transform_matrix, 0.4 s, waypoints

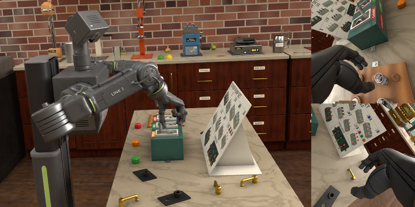R 391 -331 1053, 0 0 -100, 85 52 0, 41, tips 13 12 105, 20 66 106, 5 66 105, -8 34 55, -18 32 50. L 330 467 899, 0 0 -100, -50 87 0, 36, tips 12 -15 105, 20 -63 106, 6 -64 105, -8 -34 56, -18 -33 50. Base. Camera 393 -1601 1448, -4 97 -25, 100 3 -5
right matrix: -0.523 0.852 0.001 0.391 0.852 0.523 0.004 -0.331 0.003 0.003 -1.000 1.053; gripper: 0.041; thumb: 0.013 0.012 0.105; index: 0.020 0.066 0.106; middle: 0.005 0.066 0.105; ring: -0.008 0.034 0.055; little: -0.018 0.032 0.050
left matrix: -0.866 -0.499 -0.002 0.330 -0.499 0.866 0.004 0.467 0.000 0.004 -1.000 0.899; gripper: 0.036; thumb: 0.012 -0.015 0.105; index: 0.020 -0.063 0.106; middle: 0.006 -0.064 0.105; ring: -0.008 -0.034 0.056; little: -0.018 -0.033 0.050
base: 0.000 0.000 0.000

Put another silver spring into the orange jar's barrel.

right matrix: -0.523 0.852 0.001 0.391 0.852 0.523 0.005 -0.331 0.004 0.003 -1.000 1.053; gripper: 0.042; thumb: 0.013 0.012 0.104; index: 0.020 0.067 0.106; little: -0.018 0.032 0.049
left matrix: -0.867 -0.499 0.002 0.328 -0.499 0.867 -0.003 0.465 0.000 -0.003 -1.000 0.845; ring: -0.008 -0.034 0.055
